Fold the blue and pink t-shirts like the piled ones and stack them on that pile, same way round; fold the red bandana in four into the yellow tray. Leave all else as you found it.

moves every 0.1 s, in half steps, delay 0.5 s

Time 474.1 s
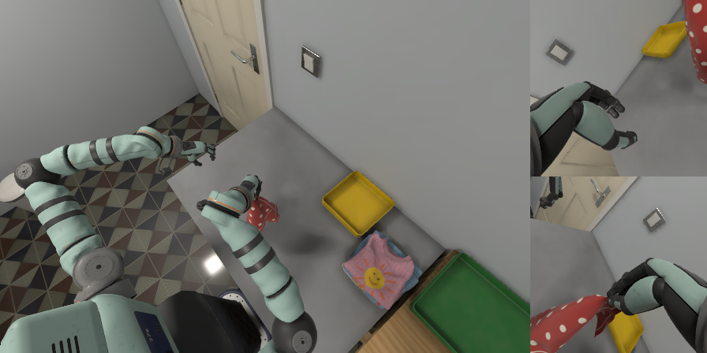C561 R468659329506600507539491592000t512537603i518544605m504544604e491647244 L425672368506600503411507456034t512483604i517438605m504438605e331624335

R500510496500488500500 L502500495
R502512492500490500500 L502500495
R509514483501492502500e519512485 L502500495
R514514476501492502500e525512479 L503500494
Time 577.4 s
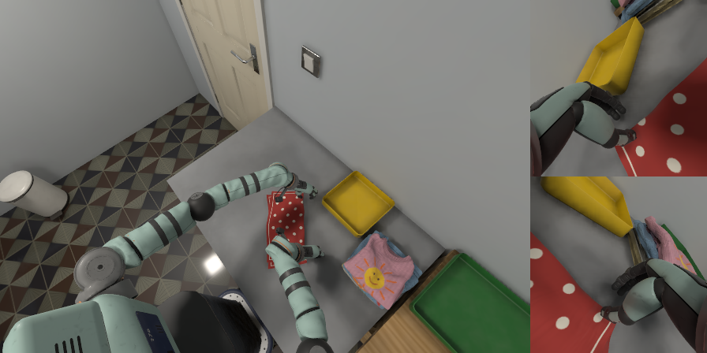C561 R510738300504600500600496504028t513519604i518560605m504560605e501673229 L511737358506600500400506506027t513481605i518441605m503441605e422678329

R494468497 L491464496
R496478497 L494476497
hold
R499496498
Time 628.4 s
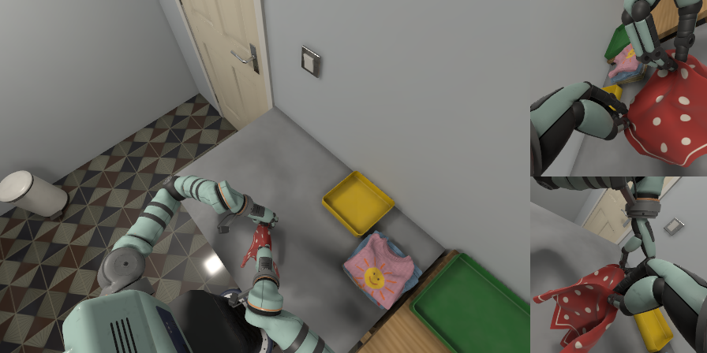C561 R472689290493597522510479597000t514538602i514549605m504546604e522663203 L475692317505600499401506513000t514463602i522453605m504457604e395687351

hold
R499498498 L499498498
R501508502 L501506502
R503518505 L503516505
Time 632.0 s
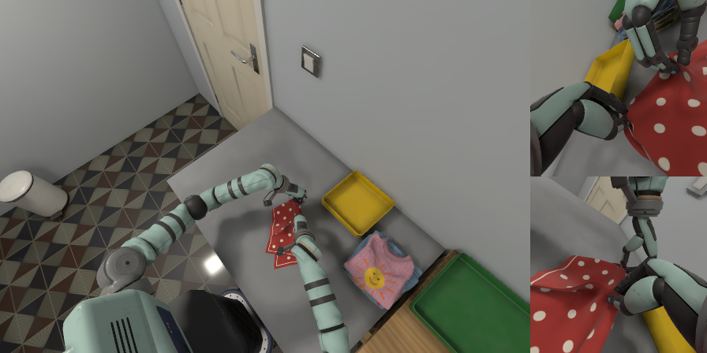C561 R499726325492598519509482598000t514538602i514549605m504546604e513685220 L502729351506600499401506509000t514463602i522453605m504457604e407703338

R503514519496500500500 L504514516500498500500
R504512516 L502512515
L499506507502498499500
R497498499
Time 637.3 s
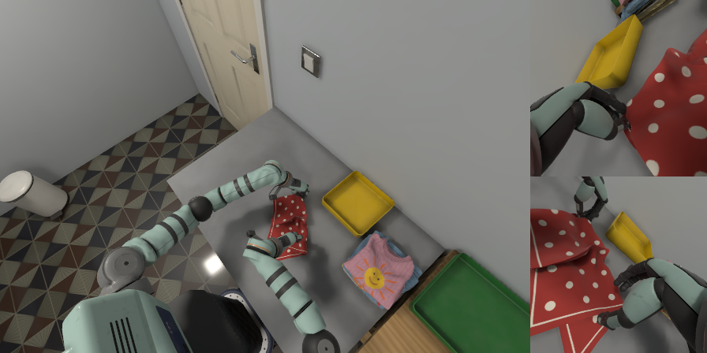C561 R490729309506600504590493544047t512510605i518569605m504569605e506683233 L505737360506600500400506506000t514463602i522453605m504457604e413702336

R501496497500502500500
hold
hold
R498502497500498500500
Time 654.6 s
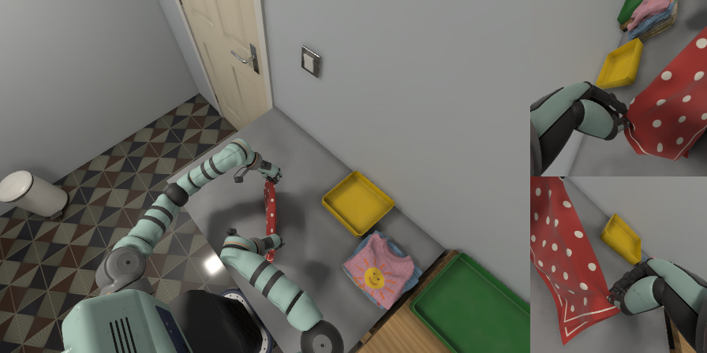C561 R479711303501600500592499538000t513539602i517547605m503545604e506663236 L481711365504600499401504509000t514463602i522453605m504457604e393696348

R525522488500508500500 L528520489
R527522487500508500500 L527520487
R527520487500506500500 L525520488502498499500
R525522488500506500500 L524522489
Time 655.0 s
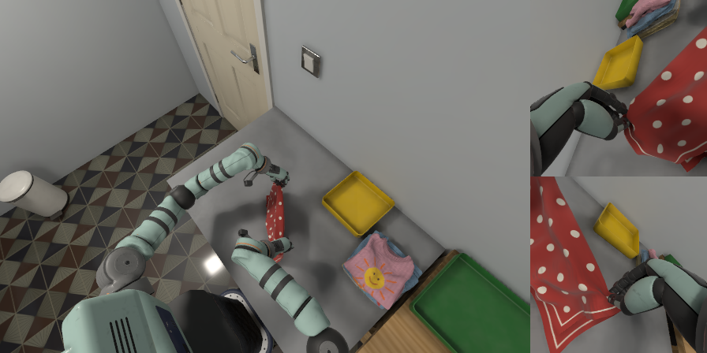C561 R485716301500600500594500533000t513539602i517547605m503545604e508665234 L487716363503600499400503509000t514463602i522453605m504457604e398697346

R524522489500506500500 L524520489
R521522488500506500500 L523520487
R521522488500506500500 L521520488500498500500
R519520489502506499500 L519520489
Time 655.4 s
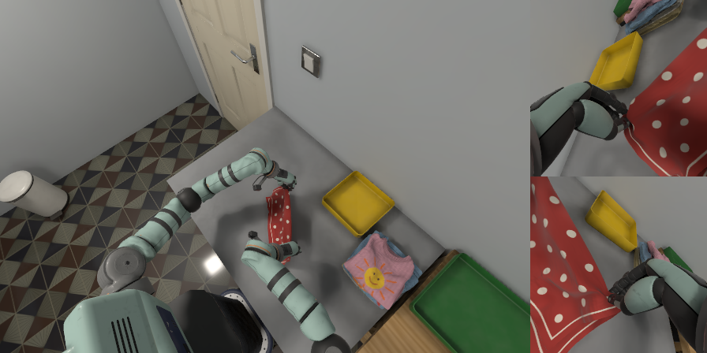C561 R492722299500600500596500527000t513539602i517547605m503545604e511671230 L494722361502600500400502508000t514463602i522453605m504457604e404699343

R517520490502504499500 L517520490
R515520490500504500500 L516520491
R515520490500506500500 L515518490501500497500
R513518490501506497500 L513518490
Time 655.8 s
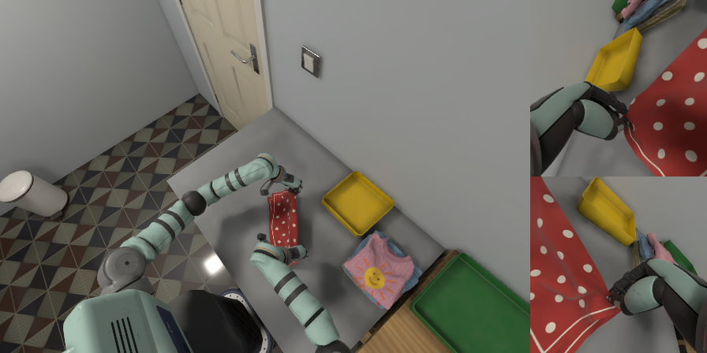C561 R498727297500600499597501523000t514539602i517547605m503545604e512674227 L499727359502600500400502507000t514463602i522453605m504457604e408700340

R513516490501504497500 L511518491
R511518491501504497500 L511516491501500497500
R510516492 L508514493
R503506494500502500500 L503508494
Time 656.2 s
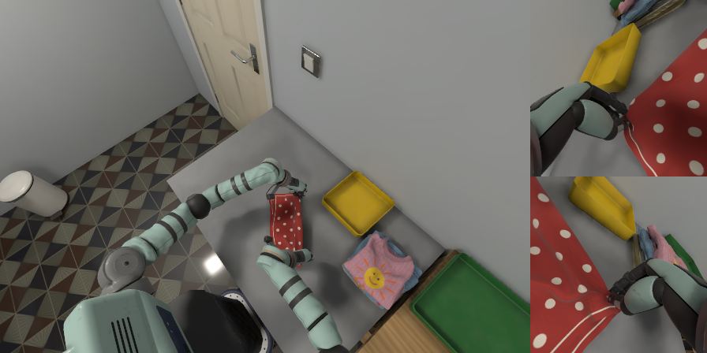C561 R502733295500600500598500519000t514539602i517547605m503545604e513678225 L504732358502600500400502506000t514463602i522453605m504457604e412701337

R500500496 L500500496
hold
hold
L499496498499498498500
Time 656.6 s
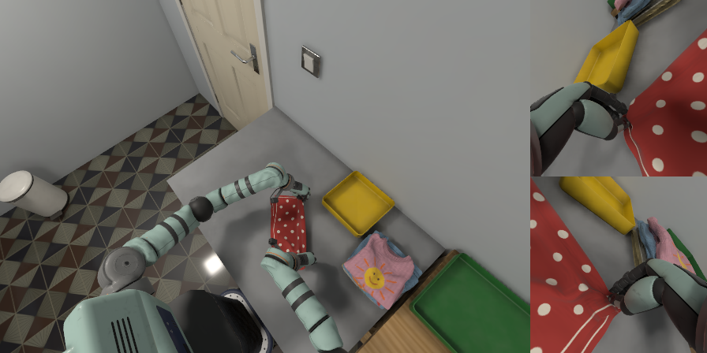C561 R505737294501600500599499515000t514539602i517547605m503545604e513680223 L507737356504600500400504506000t514463602i522453605m504457604e413703335

R499498498501500497500 Lt502480490
Rt501513494i499486494m500496498 L500496500500500496500t501486494i495513494m500502498
R502496499t500501500i500495498m500501500 Lt499498500i496505498m499497501
Rt499488502i501505499m500508501 L501496497t499510502i497496500m499491502
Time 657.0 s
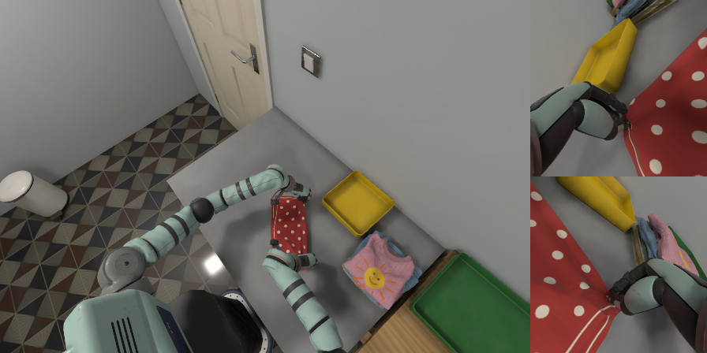C561 R505738293501600500599499515000t514539602i517547605m503545604e513681223 L507738356504600500400504506000t514463602i522453605m504457604e414703335

R503498498t499490502i501502499m500505501 Li498498500m499493502
R505498497t499484502i501507500m500509501 L503496498t499515502i499493500m500490501
R505496497t500493501i500503501m500503501 L503496498t499506501i500497500m500497500
R506496499t500492500i500507500m500507500 L503496496t500506501i500494500m500495500
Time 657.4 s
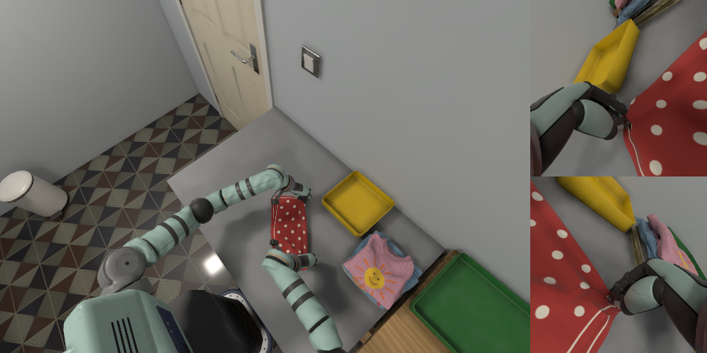C561 R505738293502600500599498515000t513539602i517548606m503545604e513681223 L507738356506600499400506506000t514462602i519452606m504456604e413703335

R506496499t500499500i500502500m500502500 L503496496t500501500i500498500m500498500
R506498499t500495500i500506500m500506500 L503496498t500503500i500496500m500497500
R506498499 L505496497m500498500
R506496499 L505496497
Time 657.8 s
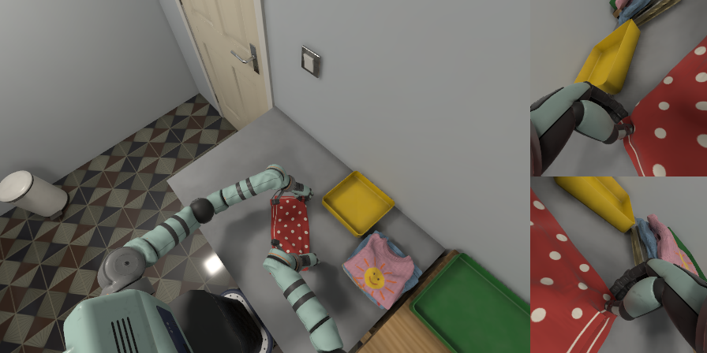C561 R506738293502600500599498515014t512526604i518553605m503553605e513681223 L508738356506600500400506506014t513474604i518448605m503447605e414703335

R508496498 L503496498
R509496500 L503496498
R509496500 L503496496
R510498497 L503496496
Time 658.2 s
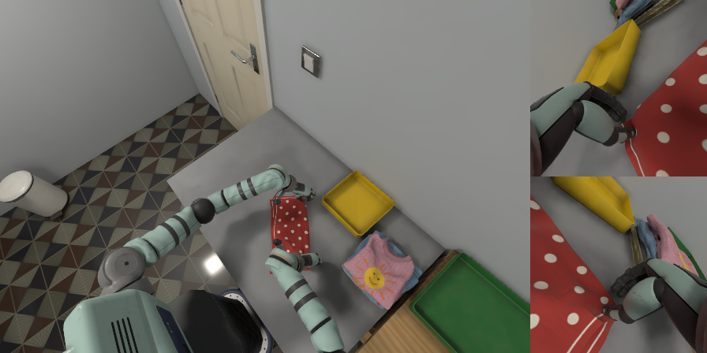C561 R508738294502600500599498515024t512521604i518558605m503558605e513681223 L509738356506600500400506506021t513477605i518444605m503444605e415703335

R511498496 L503496498
R511496499 L503496498
R511496499 L503496496
R505496497 L501494497
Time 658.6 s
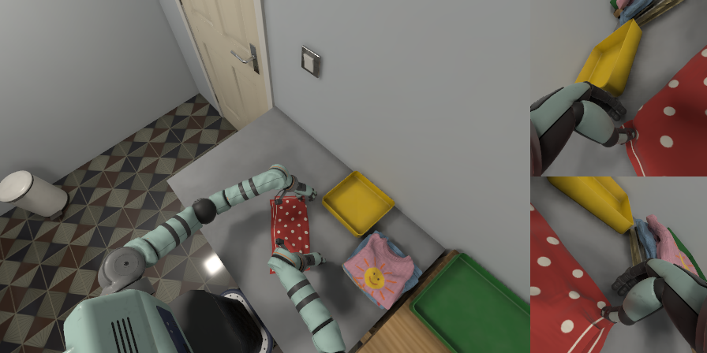C561 R510738294502600500599498515028t512519604i518560605m503560605e514681222 L510738356506600500400506506023t512478605i518443605m503443605e416702334

R501494497 L499492498
R499486498 L495486498
R497478499 L492480498
R496472497 L489472497
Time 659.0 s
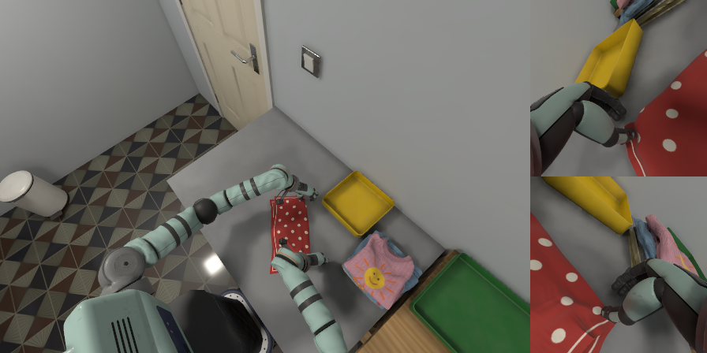C561 R513738294502600500599498515028t512519604i518560605m503560605e514681221 L512738356506600500400506506023t512478605i518443605m503443605e417701334

R496468497 L487466498
R495462498 L483462498
R495462498 L485462497
R495476498 L489476497
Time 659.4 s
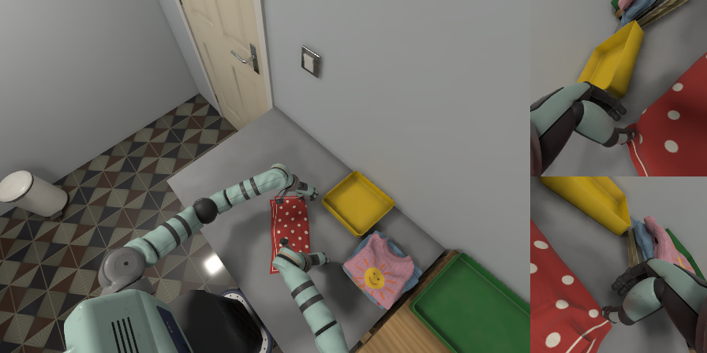C561 R513736294502600500599498515028t512519604i518560605m503560605e515680221 L511736356506600500400506506023t512478605i518443605m503443605e417701334

hold
L499496498
hold
hold
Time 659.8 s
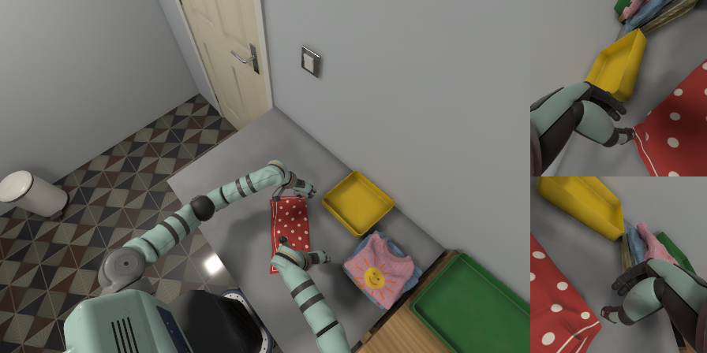C561 R513729294502600500599498515028t512519604i518560605m503560605e516675221 L508729356506600500400506506023t512478605i518443605m503443605e414700337

R498496497 Le498484508
L498496497e491468521
Le489458526
Le491456525
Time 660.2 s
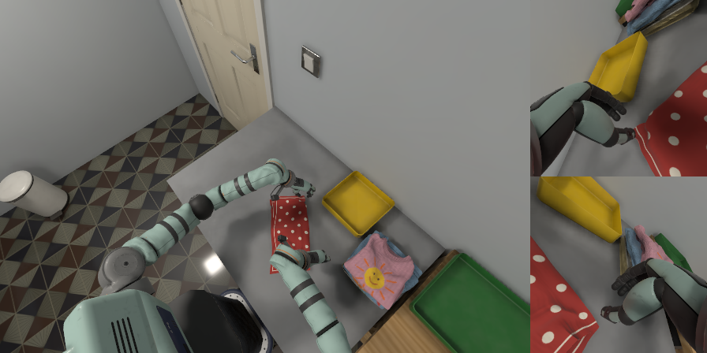C561 R512728294502600500599498515028t512519604i518560605m503560605e516675221 L508728356506600500400506506023t512478605i518443605m503443605e414700337

Le496456521
Le498458517
hold
hold
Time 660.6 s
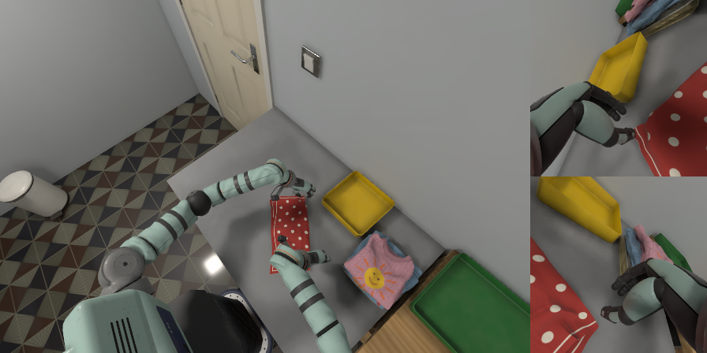C561 R512728294502600500599498515028t512519604i518560605m503560605e515674221 L508728356506600500400506506023t512478605i518443605m503443605e413696340

hold
R499494498 L498494497
R499480498502500499500e495484498 L498480497e506492490
R498462497e489462497 L498460497501500497500e508482477
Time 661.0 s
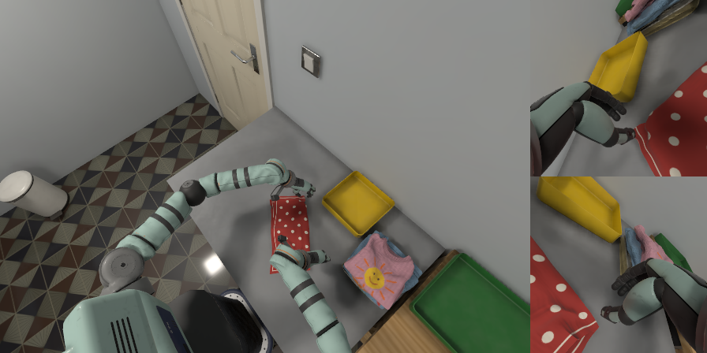C561 R512728294502600500599498515028t512519604i518560605m503560605e516675221 L508728356506600500400506506023t512478605i518443605m503443605e410686345

R497452495e482450496 L496448497e512472468
R497456495e480454497 L495456496e516470463
R498470497e484470500 L498472497501500502500e520480466
R500490500e492492502 L501494497499500503500e519500476
R503502501498500501500e497506502 Le513508486
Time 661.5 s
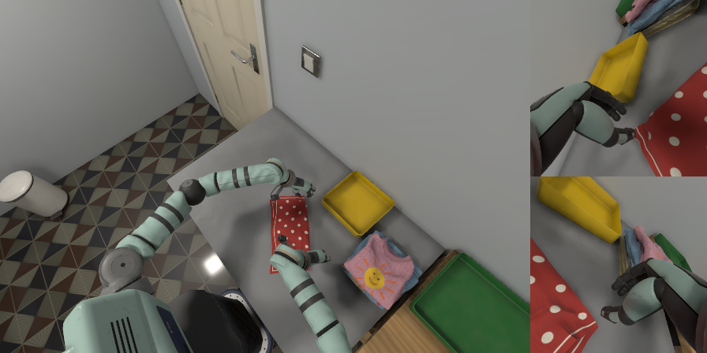C561 R513725294503600501599497515028t512519604i518560605m503560605e515670220 L508725356507600500400507506023t512478605i518443605m503443605e410684344

R503500501
hold
hold
R499494498502494499500t500499500i500501500m500501500 L488494495500494500500t500501500i500499500m500499500
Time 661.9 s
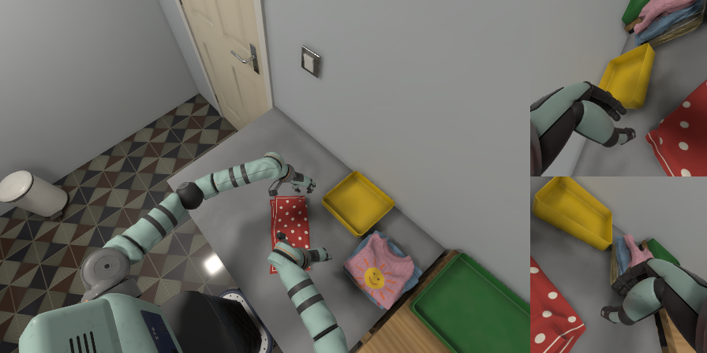C561 R512717293503600501599497515028t512519604i518560605m503560605e512662220 L508717356507600500400507506023t512478605i518443605m503443605e412680338

R503494501503486501500t500497500i500502500m500502500 L480496493499488498500t500502500i500498500m500498500
R504496503503482501500 L476496493499486498500t500503500i500498500m500497500
R502496503503480501500i500502500m500502500 L474496494497486499500
R502498503504478500500t500498500i500502500m500502500 L473496492497484499500t500503500i500497500m500497500
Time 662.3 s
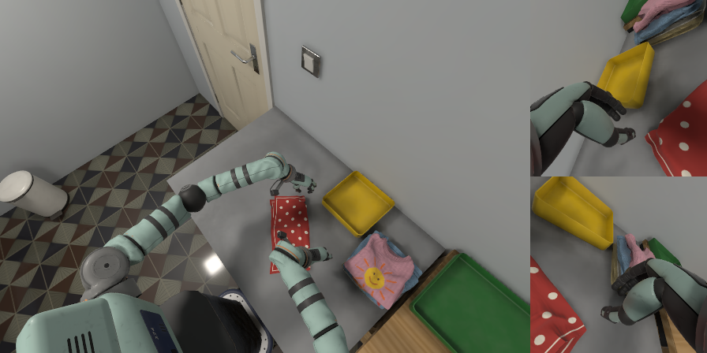C561 R513718294502600500599498515028t512519604i518560605m503560605e512663220 L508718356506600499400506506023t512478605i518443605m503443605e413681337

R505496504504476500500t500498500i500502500 L469496490497482499500i500498500
R504496507503474501500t501497500i500503500m500502500 L468496488497480499500t500504500i500496500m500496500
R504496507503474501500i500502500 L468496488497478499500t500502500i500498500m500498500
R505498509505472502500t500497500i500503500m500503500 L469498485496478500500t500505500i500495500m500495500
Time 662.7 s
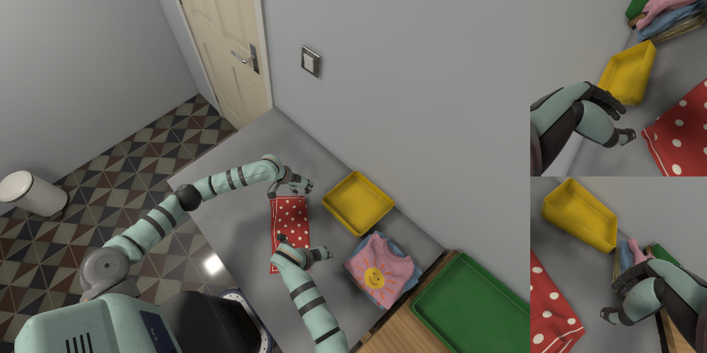C561 R513718295502600502597498525032t512517604i518562605m503562606e513664217 L504718355507600499400507497027t512480605i518441605m503441605e406683340

R503498510505470502500t500498500 L470498482496476500500t500502500i500498500m500499500
R503496510505470502500t500496500i500504500m500504500 L470498480496474497500t501506500i500495500m500495500
R504496511505468502500t500498500i500502500m500502500 L470498475496474497500t501502500i500498500m500499500
R504500516505466504500t500496500i500504500m500504500 L470500471495472498500t500506500i500495500m500495500
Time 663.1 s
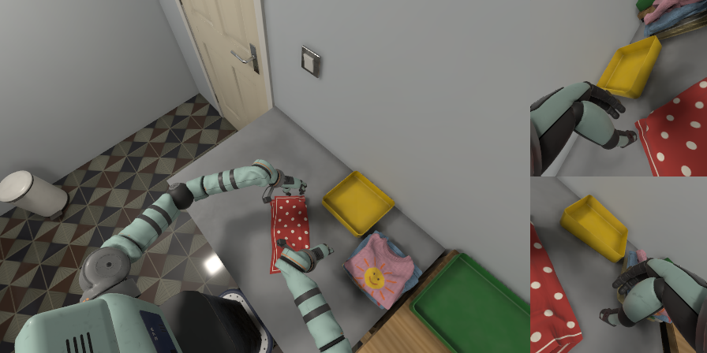C561 R514718297501600504590497543037t513515604i518564605m503564606e515665212 L498718354508600498402508483034t512483605i518438605m503437605e398685343

R502502520503466505500t500498500i500502500m500502500 L470502466495468498500t500502500i500498500m500498500
R499502523503466505500t500495500i500504500m500504500 L468504463495468496500t500505500i500495500m500495500
R498504529506466506500t500498500i500502500m500502500 L465506462495468496500t500502500i500498500m500498500
R494506531506466506500t500495500i500504500m500504500 L467508461495466496500t500505500i500495500m500495500
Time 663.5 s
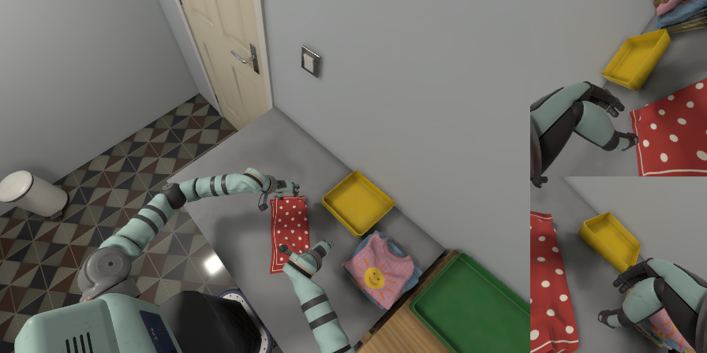C561 R515718299499600508578496562044t513511604i518568605m503568606e516667208 L491718350510599497407508464042t513488605i518434605m503434606e391688344

R491508533504464507500t500498500i500502500m500502500 L470508462495466496500t500502500i500498500m500498500
R489510534503464505500t500495500i500504500m500504500 L472510465494468497500t500505500i500495500m500495500
R488510532505466504500t500498500i500502500 L475512471495468498500t500503500i500498500m500497500
R489510529505468504500t500496500i500504500m500504500 L481510474496468497500t500505500i500496500m500495500
